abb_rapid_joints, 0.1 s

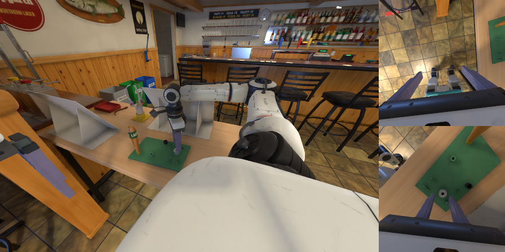R joints 41 93 -44 111 92 -87 -24, 347 -474 967, -1 0 -100, 67 -74 -1, 46. L joints 118 8 -88 90 118 -96 84, 372 -32 1156, 0 0 -100, 0 -100 0, 128. Torso joints 405. Base. Head -66 34. Camera 106 -81 1392, 34 -75 -57, -91 -41 0
T_ROB_R: MoveAbsJ [41.4,93.2,-43.8,110.8,91.7,-87.3,-23.7], vmax, fine, tool0;
T_ROB_R: g_MoveTo 45.7;
T_ROB_L: MoveAbsJ [117.9,7.6,-87.6,89.8,117.7,-95.7,84.3], vmax, fine, tool0;
T_ROB_L: g_MoveTo 128.0;
Set_torso [405.3];
Set_base [0.0,0.0,0.0];
Set_head [-65.9,34.5];

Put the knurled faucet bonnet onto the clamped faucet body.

T_ROB_R: MoveAbsJ [41.2,91.9,-43.8,110.6,90.7,-87.3,-23.0], vmax, fine, tool0;
Set_base [0.1,-0.1,0.0];
Set_head [-65.8,34.4];
